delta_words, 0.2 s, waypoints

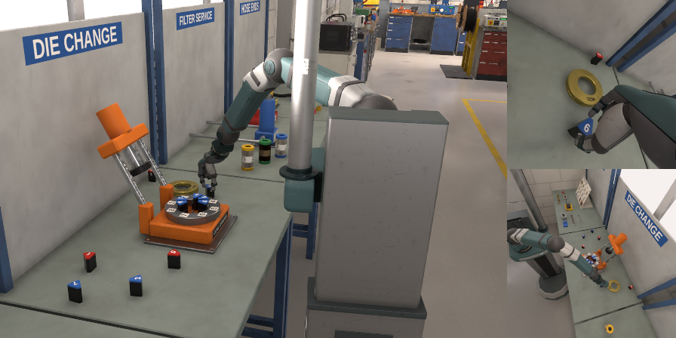R -144 710 1700, 6 100 -7, -64 9 76, 26, tips 15 18 124, 16 75 126, 6 43 74. Base. Camera 754, 1 35 94, 100 -3 0

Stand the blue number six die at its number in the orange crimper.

R right 0 close 8t500505500i500495500m500500500 B500500500
